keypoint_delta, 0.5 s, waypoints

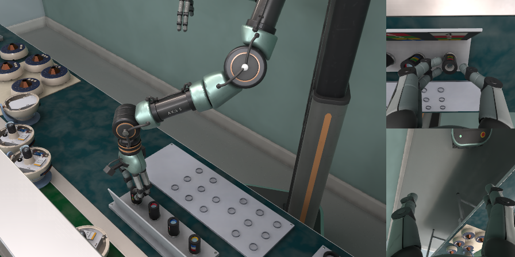R -20 627 1512, 0 100 0, -23 0 -97, 126, tips 0 -75 146, 12 74 147, -12 74 147. L -158 836 814, 0 100 1, -66 0 75, 33, tips 0 26 145, 12 -25 146, -12 -25 147. Base. Camera 893, 0 61 79, 100 -1 0

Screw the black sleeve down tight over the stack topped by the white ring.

R500500501500500500500500500 L499500499487500467513500530t500500500i500500500m500500500 B500500500
